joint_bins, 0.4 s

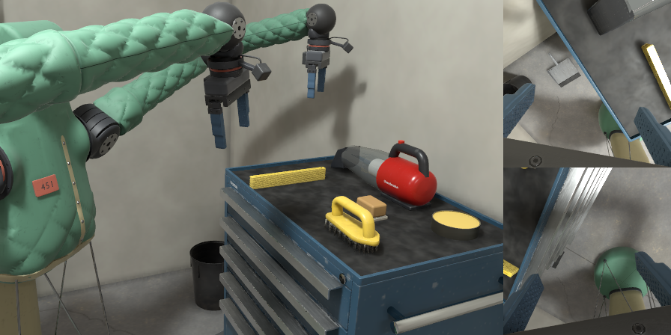R joints 124 37 -93 108 -59 87 -104, 644 -33 346, 5 17 -98, -4 -98 -17, 102. L joints 151 66 -131 97 113 -104 25, 671 554 339, 0 0 -100, 0 -100 0, 110. Torso joints 521. Camera 1030 -963 606, -33 89 -32, 93 35 2

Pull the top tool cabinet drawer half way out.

106 150 129 157 101 62 148 222 128 129 128 128 128 128 128 255 129
